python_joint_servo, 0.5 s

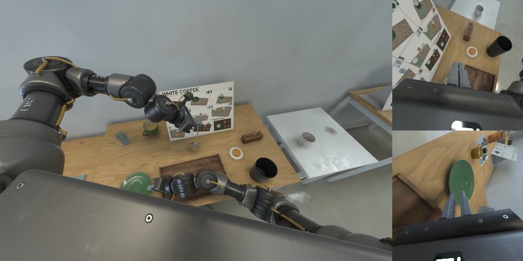R joints 24 -1 -79 98 -38 -38 -56, 213 241 919, -10 80 -59, -7 59 80, 12. L joints 87 39 -98 130 -42 -30 -70, 481 72 1111, 40 -58 -71, -83 -56 0, 1. Torso joints 881. Base. Head 11 54. Camera 122 15 1566, 57 12 -81, 20 -98 0
right.servo_j([0.422, -0.018, -1.375, 1.714, -0.655, -0.657, -0.970])
right.gripper.move(0.012)
left.servo_j([1.513, 0.687, -1.704, 2.271, -0.734, -0.522, -1.226])
left.gripper.move(0.001)
torso.move(0.881)
base.move(0.000, 0.000, 0.000)
head.move(0.199, 0.949)

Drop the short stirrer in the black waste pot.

right.servo_j([0.422, -0.018, -1.375, 1.713, -0.655, -0.657, -0.970])
left.servo_j([1.529, 0.358, -1.696, 2.149, -0.744, -0.495, -1.205])
left.gripper.move(0.000)
head.move(0.198, 0.949)
